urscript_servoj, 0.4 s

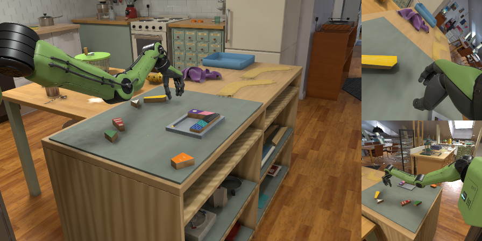R joints 49 28 57 -79 14, 648 -479 73, -14 -12 -98, 82 -56 -5, 44, tips 15 17 124, 24 76 125, 6 76 125, -10 40 66. Torso joints 662. Base. Camera -636 -626 516, 91 9 -40, 8 -100 -3
servoj([0.8514, 0.4822, 1.0023, -1.3730, 0.2481])
rq_move(139)
set_thumb([0.015, 0.017, 0.124])
set_index([0.024, 0.076, 0.125])
set_middle([0.006, 0.076, 0.125])
set_ring([-0.010, 0.040, 0.066])
set_torso([0.662])
set_base([0.000, 0.000, 0.0000])

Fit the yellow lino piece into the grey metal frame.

servoj([0.9446, 0.3525, 0.8730, -1.2137, -0.2001])
rq_move(138)
set_index([0.023, 0.076, 0.125])
set_middle([0.006, 0.077, 0.125])
set_base([0.000, 0.000, 0.0001])
